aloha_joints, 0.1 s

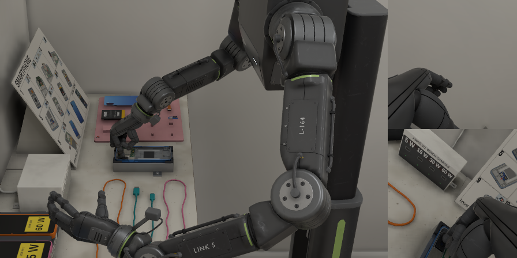R joints -8 36 -27 108 4 -52 49, 409 -220 49, 2 9 -100, 100 -10 1, 0, tips 18 37 68, 15 38 104, 5 37 63, -9 34 56, -19 33 50. L joints 6 48 -31 78 19 47 114, 510 271 249, 30 -94 17, -91 -34 -23, 81, tips 13 10 103, 18 -89 104, 3 -89 105, -11 -90 102, -24 -88 86. Torso joints 879. Base. Camera 450 1328 971, -13 -87 -48, -99 14 3
[0.102, 0.845, -0.545, 1.361, 0.330, 0.821, 1.994, 1.00, 0.013, 0.010, 0.103, 0.018, -0.089, 0.104, 0.003, -0.089, 0.105, -0.011, -0.090, 0.102, -0.024, -0.088, 0.086, -0.142, 0.634, -0.471, 1.892, 0.063, -0.910, 0.860, 0.00, 0.018, 0.037, 0.068, 0.015, 0.038, 0.104, 0.005, 0.037, 0.063, -0.009, 0.034, 0.056, -0.019, 0.033, 0.050, 0.879, 0.000, 0.000, 0.000]

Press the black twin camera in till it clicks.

[0.102, 0.847, -0.543, 1.365, 0.331, 0.818, 1.994, 1.00, 0.013, 0.010, 0.103, 0.018, -0.089, 0.104, 0.003, -0.089, 0.105, -0.011, -0.090, 0.102, -0.024, -0.088, 0.086, -0.143, 0.642, -0.469, 1.921, 0.075, -0.942, 0.857, 0.00, 0.019, 0.038, 0.068, 0.015, 0.041, 0.105, 0.005, 0.036, 0.063, -0.009, 0.034, 0.056, -0.018, 0.033, 0.050, 0.878, 0.000, 0.000, 0.000]
